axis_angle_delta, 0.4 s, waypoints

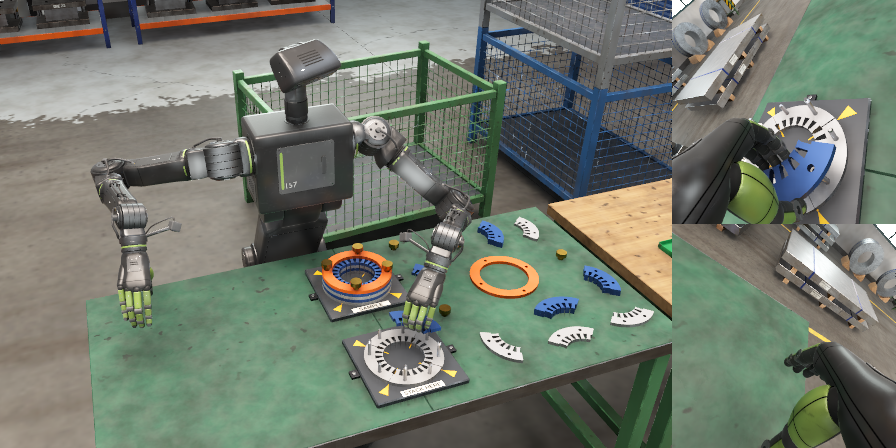R 334 -484 169, 0 1 -100, 99 -17 0, 96, tips 15 -12 123, 21 106 124, 4 106 125, -13 107 122, -28 104 102. L 510 151 90, -5 -7 -100, -67 74 -2, 43, tips 16 -16 124, 21 -74 125, 4 -73 125, -13 -78 121, -28 -70 109. Base. Camera 1725 -465 1217, -80 27 -53, 33 94 -1

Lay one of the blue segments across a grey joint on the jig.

right position: 0.0 0.0 0.0
left position: 0.0 0.0 -0.3; rotation: 0.38 -0.92 0.01 0.1; gripper: 2.9; thumb: 0.0 -2.4 -0.5; index: 0.0 1.4 -0.3; middle: 0.0 0.7 -0.2; ring: 0.0 0.3 0.0; little: 0.0 0.0 0.0
